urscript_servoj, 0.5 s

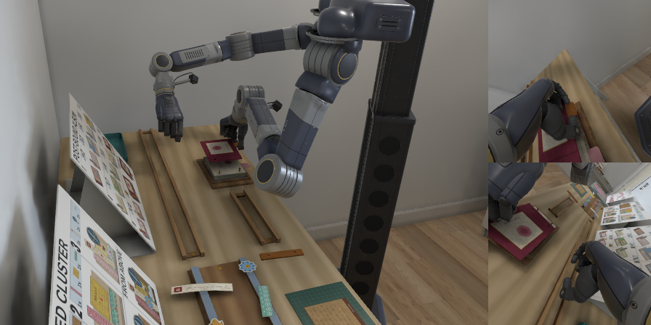R joints 3 76 -86 42 115 -78 -92, 525 54 92, 5 3 -100, -55 84 0, 20, tips 16 23 106, 17 72 107, 6 44 74, -10 40 66, -21 39 59. L joints 45 30 -98 116 27 -71 2, 341 -27 55, 6 2 -100, -48 88 -1, 16, tips 17 -22 107, 18 -62 107, 6 -43 69, -10 -41 61, -22 -40 56. Torso joints 589. Base. Camera 134 1258 639, 12 -89 -44, -99 -16 4
servoj([0.0457, 1.3313, -1.5045, 0.7295, 2.0105, -1.3532, -1.5979]) # right
rq_move(202) # right
set_thumb([0.016, 0.023, 0.106]) # right
set_index([0.017, 0.072, 0.107]) # right
set_middle([0.006, 0.044, 0.074]) # right
set_ring([-0.010, 0.040, 0.066]) # right
set_little([-0.021, 0.039, 0.059]) # right
servoj([0.7868, 0.5267, -1.7031, 2.0174, 0.4627, -1.2353, 0.0311]) # left
rq_move(213) # left
set_thumb([0.017, -0.022, 0.107]) # left
set_index([0.018, -0.062, 0.107]) # left
set_middle([0.006, -0.043, 0.069]) # left
set_ring([-0.010, -0.041, 0.061]) # left
set_little([-0.022, -0.040, 0.056]) # left
set_torso([0.589])
set_base([0.000, 0.000, 0.0000])

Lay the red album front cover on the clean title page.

servoj([0.0458, 1.3316, -1.5047, 0.7307, 2.0103, -1.3527, -1.5970]) # right
rq_move(204) # right
set_index([0.016, 0.072, 0.107]) # right
set_little([-0.021, 0.039, 0.060]) # right
servoj([0.8922, 0.5323, -1.7858, 2.0556, 0.4599, -1.2467, 0.0317]) # left
rq_move(221) # left
set_thumb([0.016, -0.023, 0.105]) # left
set_index([0.019, -0.058, 0.106]) # left
set_little([-0.021, -0.040, 0.056]) # left
set_base([0.000, 0.000, -0.0004])
